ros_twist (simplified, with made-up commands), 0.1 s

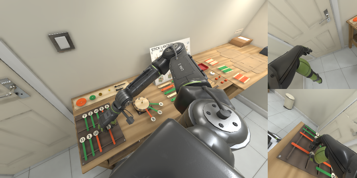R 337 -89 41, 0 6 -100, 22 97 6, 18, tips 15 30 124, 24 64 126, 6 63 125, -10 40 66, -22 39 60. L 333 487 344, -1 0 -100, -100 0 1, 96, tips 15 12 123, 21 -106 124, 4 -106 125, -13 -107 122, -28 -104 102. Base. Head -41 48. Camera 94 -59 605, 50 -44 -75, -66 -75 0

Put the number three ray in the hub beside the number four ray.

right_twist: {linear: {x: -0.030, y: 0.019, z: 0.012}, angular: {x: -0.02, y: -0.03, z: 0.00}}
right_gripper: {position: 0.019}
right_thumb: {thumb_x: 0.000, thumb_y: 0.000, thumb_z: 0.000}
right_index: {index_x: 0.000, index_y: 0.000, index_z: 0.000}
right_middle: {middle_x: 0.000, middle_y: 0.000, middle_z: 0.000}
right_ring: {ring_x: 0.000, ring_y: 0.000, ring_z: 0.000}
right_little: {little_x: 0.000, little_y: 0.000, little_z: 0.000}
left_twist: {linear: {x: -0.038, y: 0.026, z: -0.001}, angular: {x: -0.02, y: -0.03, z: 0.00}}
left_gripper: {position: 0.096}
left_thumb: {thumb_x: 0.000, thumb_y: 0.000, thumb_z: 0.000}
left_index: {index_x: 0.000, index_y: 0.000, index_z: 0.000}
left_middle: {middle_x: 0.000, middle_y: 0.000, middle_z: 0.000}
left_ring: {ring_x: 0.000, ring_y: 0.000, ring_z: 0.000}
left_little: {little_x: 0.000, little_y: 0.000, little_z: 0.000}
cmd_vel: {linear: {x: -0.014, y: 0.010}, angular: {z: -0.01}}
head: {pan: 0.00, tilt: 0.00}
